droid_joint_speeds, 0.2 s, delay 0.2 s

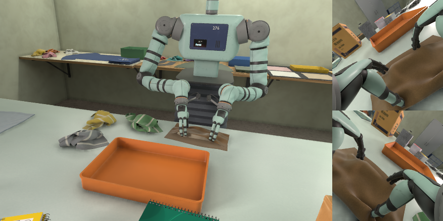R joints 19 23 -51 108 20 -82 90, 391 -41 24, 2 21 -98, 100 0 2, 76, tips 12 -5 104, 18 83 106, 3 84 106. L joints 5 13 -32 109 19 -77 64, 394 79 23, 2 -21 -98, -100 0 -2, 76, tips 13 5 105, 18 -84 105, 3 -83 105. Torso joints 298. Base. Camera 1283 77 470, -90 -22 -37, -25 97 3

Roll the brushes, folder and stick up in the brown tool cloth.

[0.00, 0.00, -0.01, -0.03, -0.02, 0.03, 0.00, 0.06, 0.000, 0.000, 0.000, 0.000, 0.000, 0.000, 0.000, 0.000, 0.000, 0.00, 0.00, 0.00, -0.02, -0.01, 0.02, 0.00, 0.06, 0.000, 0.000, 0.000, 0.000, 0.000, 0.000, 0.000, 0.000, 0.000, 0.000, 0.000, 0.000, 0.00]
